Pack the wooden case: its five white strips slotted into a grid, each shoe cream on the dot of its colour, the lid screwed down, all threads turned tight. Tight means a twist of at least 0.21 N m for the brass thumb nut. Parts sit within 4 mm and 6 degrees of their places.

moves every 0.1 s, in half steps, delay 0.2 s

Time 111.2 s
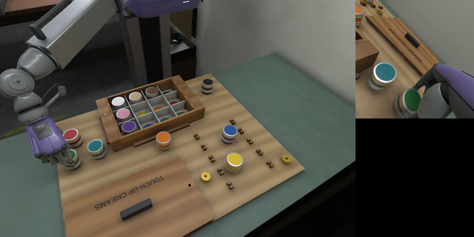C549 R419631329500600500557500418023t515517622i515575623m506536585r491531577l482532569e410576372

R500496500i501488499m500498496r500499496l502500496
R502482500m500499496r500499496
R502458502m500499496r500499496l501499496
R503432503t501512498m500499496r500499496l500499496
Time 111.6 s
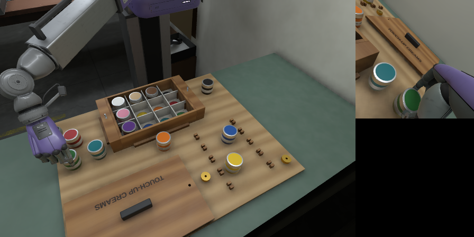C549 R419631329500600500557500418021t515518622i516575623m506533580r492529573l483531564e410575372

R505406505m500499496r500499496
R524408515500496500500m500499496r500499496l500500498
R557434534500488500500
R581464547500482500500m500500497r500500497l501501498
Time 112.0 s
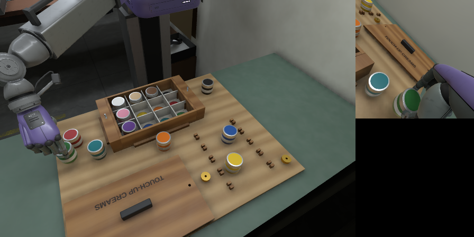C549 R420615329500600500557500418021t515518622i516575623m507532575r492528568l483530559e412560373

R592484553500480498500
R597496556500478498500
R599500557500478500500m500501498r500501498
R597500556500480500500
